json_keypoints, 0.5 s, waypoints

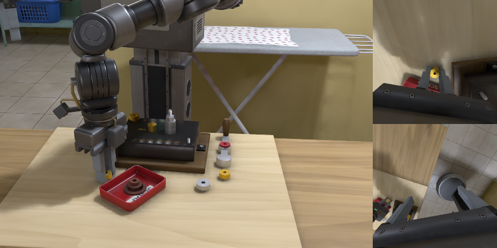R 457 -192 1138, 1 1 -100, -73 -68 -1, 110. L 648 116 903, 0 0 -100, -97 23 0, 21. Base. Camera 1326 458 1390, -87 -22 -45, -25 97 1
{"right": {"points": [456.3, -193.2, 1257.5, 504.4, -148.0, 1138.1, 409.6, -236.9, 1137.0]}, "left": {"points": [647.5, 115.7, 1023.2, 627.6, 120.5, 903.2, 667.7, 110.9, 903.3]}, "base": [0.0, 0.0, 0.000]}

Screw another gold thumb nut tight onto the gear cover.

{"right": {"points": [456.3, -193.0, 1257.5, 504.4, -147.9, 1138.1, 409.6, -236.8, 1137.0]}, "left": {"points": [640.6, 117.6, 1086.0, 631.0, 119.1, 966.0, 650.9, 116.0, 966.1]}, "base": [0.1, 0.0, 0.000]}
